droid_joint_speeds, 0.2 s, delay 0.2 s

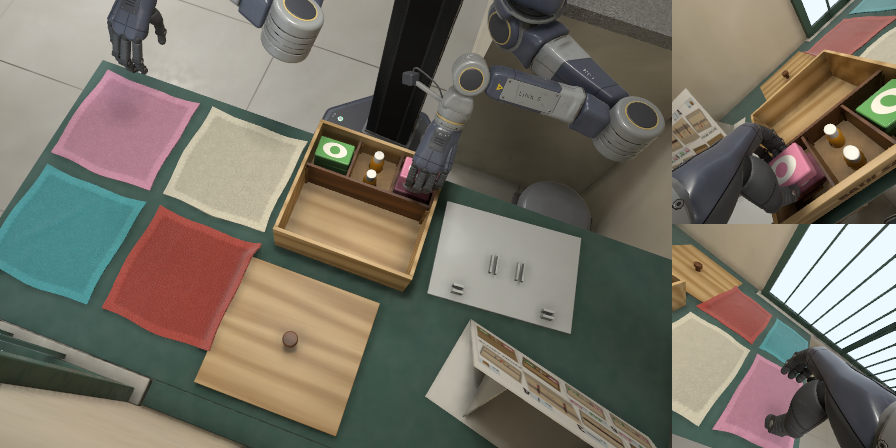R joints -7 106 74 97 -70 -103 -86, 439 -432 243, 0 0 -100, 100 0 0, 62, tips 15 8 125, 21 85 125, 4 86 125, -12 86 122, -28 89 109. L joints 53 93 -84 134 59 -87 82, 385 146 124, -1 0 -100, -100 0 1, 46, tips 14 -17 124, 21 -78 125, 4 -77 125, -13 -76 122, -27 -73 109. Torso joints 501. Base. Camera 949 132 1130, -35 -9 -93, -40 91 7

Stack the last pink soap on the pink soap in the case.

[0.00, 0.00, 0.00, 0.00, 0.00, 0.00, 0.00, 0.35, 0.000, 0.000, 0.000, 0.000, 0.000, 0.000, 0.000, 0.000, 0.000, 0.000, 0.000, 0.000, 0.000, 0.000, 0.000, 0.00, -0.11, -0.21, 0.01, -0.23, 0.06, 0.05, 0.68, 0.000, 0.000, 0.000, 0.000, 0.000, 0.000, 0.000, 0.000, 0.000, 0.000, 0.000, 0.000, 0.000, 0.000, 0.000, 0.000, 0.000, 0.000, 0.00]
